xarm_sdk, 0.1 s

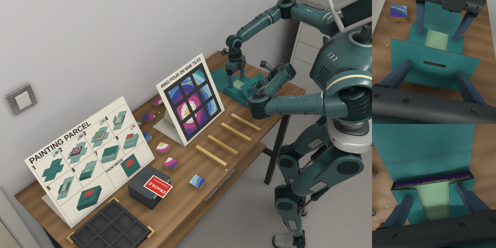R 459 -232 45, -18 9 -98, -43 -90 0, 90. L 358 -172 78, 56 -35 -75, -51 -86 2, 90. Base. Camera 367 1168 1129, 17 -68 -71, -97 -25 0
right.set_servo_cartesian([459.4, -232.3, 44.9, -180.0, 11.8, -25.7])
right.set_gripper_position(694)
left.set_servo_cartesian([358.0, -171.7, 78.1, 178.2, -41.0, -29.4])
left.set_gripper_position(694)
base.move(0.0, 0.0, 0.0)

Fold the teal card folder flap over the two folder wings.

right.set_servo_cartesian([456.7, -233.0, 42.7, -180.2, 12.4, -25.7])
right.set_gripper_position(695)
left.set_servo_cartesian([367.1, -178.6, 56.1, 177.8, -40.8, -29.5])
left.set_gripper_position(693)
base.move(0.0, 0.1, 0.0)
